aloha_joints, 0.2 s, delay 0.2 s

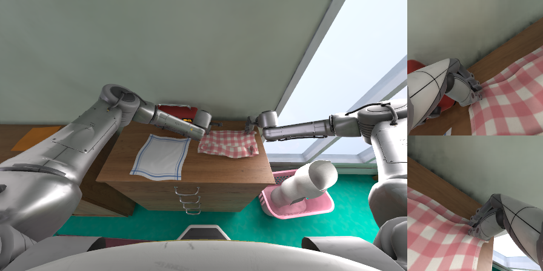R joints 67 57 -106 92 24 -35 101, 707 -284 877, 0 5 -100, 100 -3 0, 4, tips 16 36 135, 26 53 135, 7 59 136, -11 60 131. L joints 79 23 -112 82 36 -49 111, 707 -29 876, -1 -5 -100, -100 4 1, 4, tips 16 -35 135, 25 -53 135, 6 -57 135, -12 -53 132. Torso joints 831. Base. Head 0 50. Camera 135 -5 1529, 63 0 -77, 0 -100 0
[1.380, 0.397, -1.947, 1.432, 0.621, -0.849, 1.938, 0.04, 0.016, -0.035, 0.135, 0.025, -0.053, 0.135, 0.006, -0.057, 0.135, -0.012, -0.053, 0.132, 1.173, 0.988, -1.857, 1.603, 0.423, -0.608, 1.757, 0.04, 0.016, 0.036, 0.135, 0.026, 0.053, 0.135, 0.007, 0.059, 0.136, -0.011, 0.060, 0.131, 0.831, 0.000, 0.000, 0.000, 0.000, 0.880]

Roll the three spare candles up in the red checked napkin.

[1.372, 0.393, -1.949, 1.421, 0.612, -0.846, 1.941, 0.00, 0.017, -0.046, 0.132, 0.024, -0.047, 0.133, 0.006, -0.053, 0.134, -0.012, -0.051, 0.132, 1.163, 0.984, -1.856, 1.595, 0.418, -0.604, 1.759, 0.00, 0.022, 0.080, 0.113, 0.020, 0.031, 0.124, 0.005, 0.048, 0.130, -0.011, 0.051, 0.131, 0.830, 0.000, 0.000, 0.000, 0.001, 0.879]
